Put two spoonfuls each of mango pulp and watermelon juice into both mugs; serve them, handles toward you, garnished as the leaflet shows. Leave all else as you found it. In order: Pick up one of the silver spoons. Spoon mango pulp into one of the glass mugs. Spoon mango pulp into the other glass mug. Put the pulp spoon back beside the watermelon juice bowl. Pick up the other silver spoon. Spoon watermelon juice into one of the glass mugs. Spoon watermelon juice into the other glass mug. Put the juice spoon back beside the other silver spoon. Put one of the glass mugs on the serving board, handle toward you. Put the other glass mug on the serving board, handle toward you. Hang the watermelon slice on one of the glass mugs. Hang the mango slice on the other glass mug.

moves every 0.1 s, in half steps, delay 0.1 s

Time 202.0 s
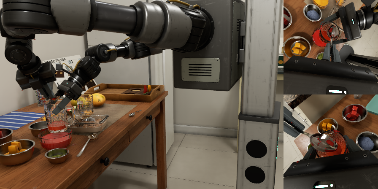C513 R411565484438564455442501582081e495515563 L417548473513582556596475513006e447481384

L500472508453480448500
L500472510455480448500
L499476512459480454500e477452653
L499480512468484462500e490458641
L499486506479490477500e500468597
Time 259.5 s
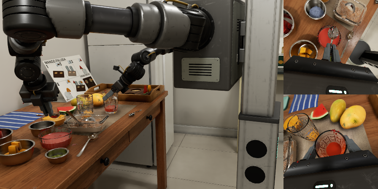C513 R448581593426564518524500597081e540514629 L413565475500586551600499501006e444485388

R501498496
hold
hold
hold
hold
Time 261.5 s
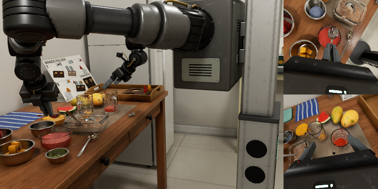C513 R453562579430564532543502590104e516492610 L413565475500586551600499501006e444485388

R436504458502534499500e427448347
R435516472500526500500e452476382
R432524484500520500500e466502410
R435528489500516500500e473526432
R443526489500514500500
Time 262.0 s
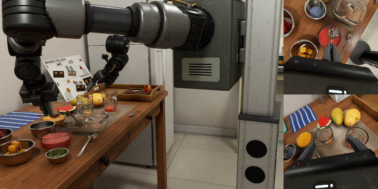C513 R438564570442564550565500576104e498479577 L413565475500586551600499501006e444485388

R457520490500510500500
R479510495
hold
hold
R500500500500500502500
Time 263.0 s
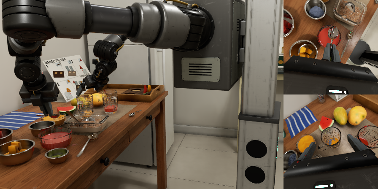C513 R428568568445564554570500571104e495486568 L413565475500586551600499501006e444485388

R474532525
R476530523e501538515
R478528524e503546523
R478526524e505546524
R480524524e502534517
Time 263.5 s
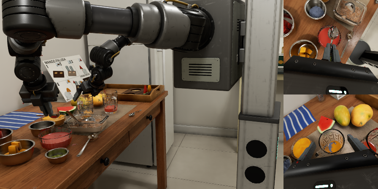C513 R422576574446564554571500571104e495495571 L413565475500586551600499501006e444485388

R487518513
R495508505
hold
R500498500500500500460
R500498500500500500460
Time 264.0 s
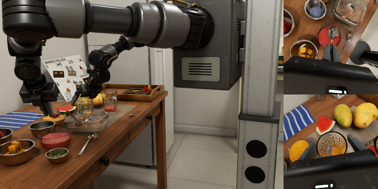C513 R419580577445564554571500571104e495499573 L413565475500586551600499501006e444485388

R500500500500500500460
R500500500500500500460
R500500500500500500490
R502500500500500500490
R502500500500500500490
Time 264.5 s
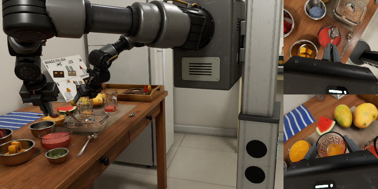C513 R419579577445564554571500571081e495499573 L413565475500586551600499501006e444485388

hold
R500498500
R502484499
R505462497
R508438494500498500500
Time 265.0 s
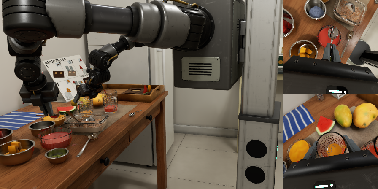C513 R419579577446564554570500571081e495499573 L413565475500586551600499501006e444485388

R513424487500496500500
R524422475500488500500
R531430462500480500500
R534446461500478500500
R531464466500480500500
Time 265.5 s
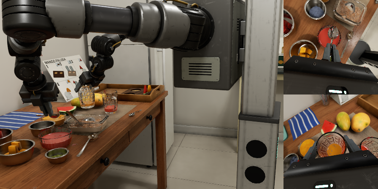C513 R423563573442564549565500576081e497486578 L413565475500586551600499501006e444485388

R520480478
R509492490500494500500
hold
R500498500
hold
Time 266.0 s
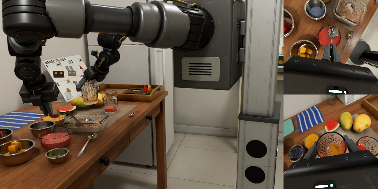C513 R427558568437564544557500582081e499481581 L413565475500586551600499501006e444485388

hold
hold
hold
hold
hold
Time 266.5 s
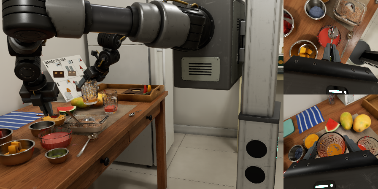C513 R427558568437564544557500582081e499481581 L413565475500586551600499501006e444485388

hold
hold
hold
hold
hold
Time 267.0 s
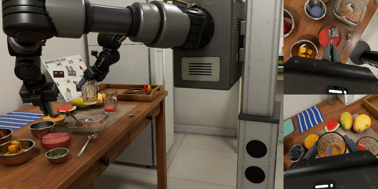C513 R427558568437564544557500582081e499481581 L413565475500586551600499501006e444485388

hold
hold
hold
hold
hold
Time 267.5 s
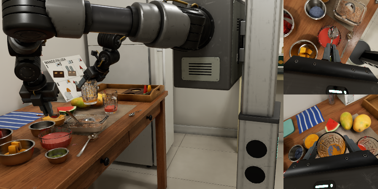C513 R427558568437564544557500582081e499481581 L413565475500586551600499501006e444485388

hold
hold
hold
hold
hold
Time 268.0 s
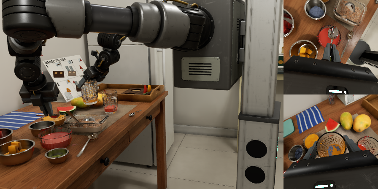C513 R427558568437564544557500582081e499481581 L413565475500586551600499501006e444485388

R515498481500492502500
R530498458500482500500e503488503
R546498433500472500500e505482503
R556496419500464500500e504482501
R563498408500460500500e502486499
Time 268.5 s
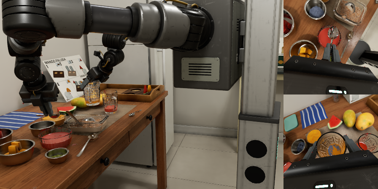C513 R432558561433564537548500588081e500480582 L413565475500586551600499501006e444485388

R563500404500458500500e500486492
R561500399500456500500e497494487
R556498394500454500500e496498489
R544500389500452500500e496508493
R531502386500452500500
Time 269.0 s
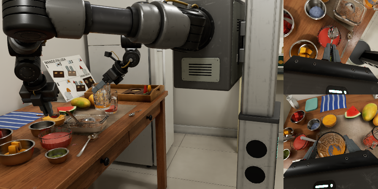C513 R447558537424564511514500599081e500477580 L413565475500586551600499501006e444485388

R515502384500452498500
R501502383500452498500
R488502384500452500500e498536508
R479504386498452500500e494538501
R472502391498454501500e492536492
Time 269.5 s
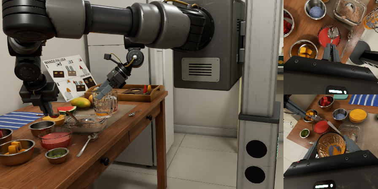C513 R450560509426565481474499597081e498484579 L413565475500586551600499501006e444485388

R465504395498456501500e490534481
R454508415500464500500
R442512441500474500500
R442512466
R452512487498494501500
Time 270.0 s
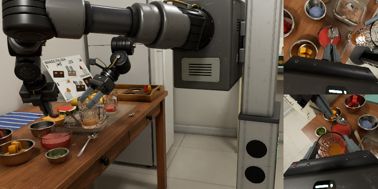C513 R440562487436565458445500583081e496491574 L413565475500586551600499501006e444485388

R472504498
hold
hold
hold
R500498500
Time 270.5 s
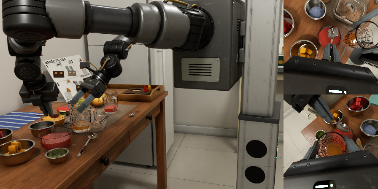C513 R433564485437564456442500582081e495494572 L413565475500586551600499501006e444485388

hold
hold
hold
hold
L500524502
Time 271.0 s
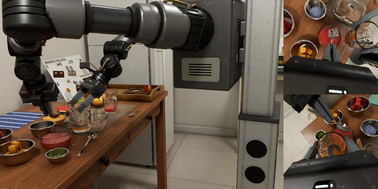C513 R433564485437564456442500582081e495494572 L413565475500586551600499501006e444485388

L497552505
L494574507500500502500
L494574507
L499564506500500502500
L501550506
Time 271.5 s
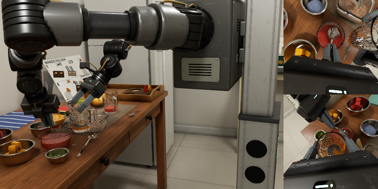C513 R433564485437564456442500582081e495494572 L412576476500586551600499501006e441491391

L500536508498500501500
L500528508
L502522509
L501518504498500500500
L501512502
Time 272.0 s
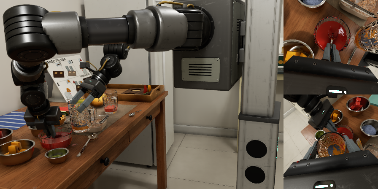C513 R433564485437564456442500582081e495494572 L412587478499587550600500501006e439496395

hold
hold
L502494500508500500500
L502476499548500499500e536532426
L502448490584500499500e562552385
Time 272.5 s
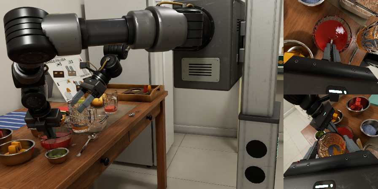C513 R433564485437564456442500582081e495494572 L412589479500586550600500501006e439497396

L503418480567500501500e564524394
L504394484530500503500e539478437
L507388497501500502500e521454464
R502496509500500500500 L513398499492500500500
L514412491
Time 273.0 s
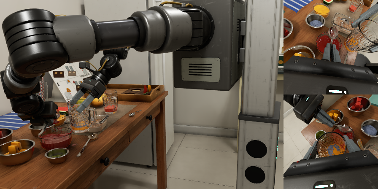C513 R433564484437564456442500582081e495494572 L412569476499561579600500501006e450498377

L514422485496500499500
L512440482
L511452488
L508472494
hold
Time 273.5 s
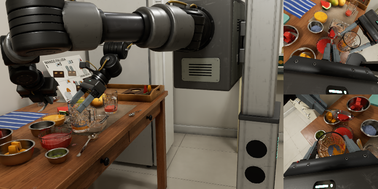C513 R433564485437564456442500582081e495494571 L415552473499564577600500501006e455492371

hold
hold
hold
hold
hold
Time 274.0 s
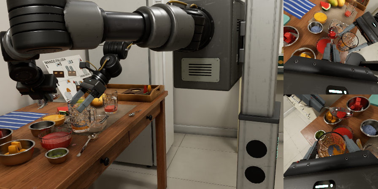C513 R433564485437564456442500582081e495494572 L416551473499564577600500501006e455492370

R502498500
hold
hold
hold
hold
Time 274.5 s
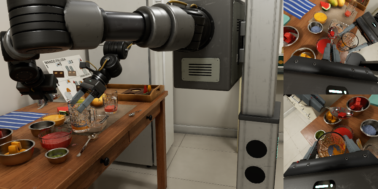C513 R433564485437564456442500582081e495494572 L416551473499564577600500501006e455492370

hold
hold
hold
hold
hold
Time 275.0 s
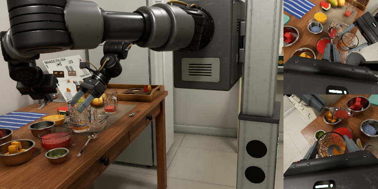C513 R433564485437564456442500582081e495494572 L416551473499564577600500501006e455492370

hold
hold
hold
hold
hold
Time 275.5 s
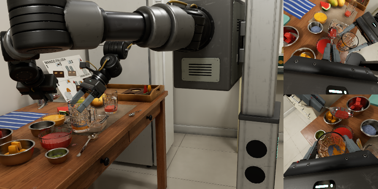C513 R433564485437564456442500582081e495494572 L416551473499564577600500501006e455492370

hold
R484498500
R465498500
R445496499
R434496499
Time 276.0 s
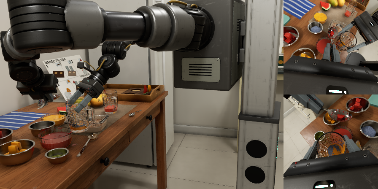C513 R430564485437564456442500582081e495495570 L416551473499564577600500501006e455492370

R428496502
R432496501 L502498500499500498500
R444496501 L504492501490496489500
R459496501 L503488503482492479500
R477496503 L505482503476488472500
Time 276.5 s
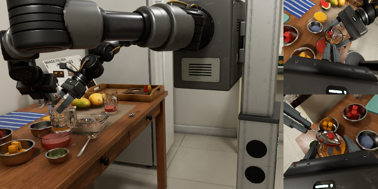C513 R413564484438564456442500582081e493497562 L416551473501566575600497502006e455491371

L505484503473488467500
L505482505473488467500
L503482505473488467500
R502498500 L503482505473488467500e470458559
L501480504473488467500e472454565
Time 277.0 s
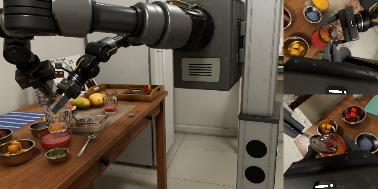C513 R410564485437564456442500582081e493498560 L417547473513579560595472515006e447483382

L501482506473486467500
L501482506472486469500
L500482508473488467500
L499484506473488467500
L498488508474490469500
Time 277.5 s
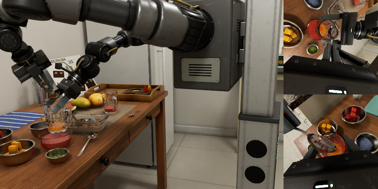C513 R410564485437564456442500582081e493498560 L417542475531584544581453534006e441474399

L498488508479490475500
L499492506487494485500
hold
hold
L502498499500500500500
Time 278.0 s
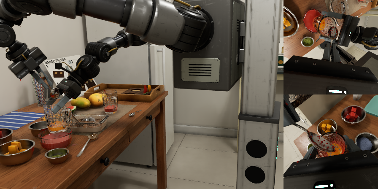C513 R410564485437564456442500582081e493498560 L416540476543583534569445547006e438470415

hold
hold
hold
hold
hold
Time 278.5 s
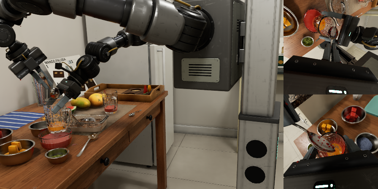C513 R410564485437564456442500582081e493498560 L416540476543583534569445547006e438470415

hold
hold
hold
R506496501
R529496501
